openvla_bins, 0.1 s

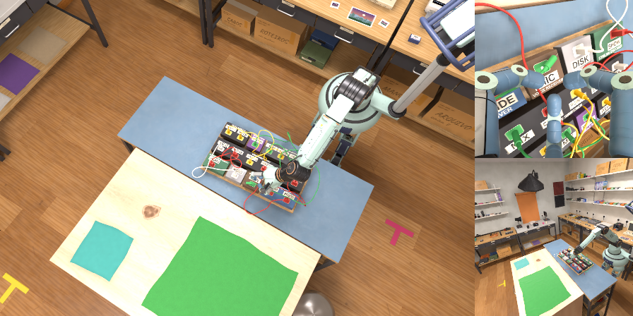R 87 99 1588, -57 19 80, -23 -97 7, 24, tips 0 -20 133, 17 10 132, -17 10 133. Base. Camera 1626, 2 -38 -92

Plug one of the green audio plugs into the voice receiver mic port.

122 128 132 128 127 126 43 128 128 128 128 128 128 128 128 128 128 128 128
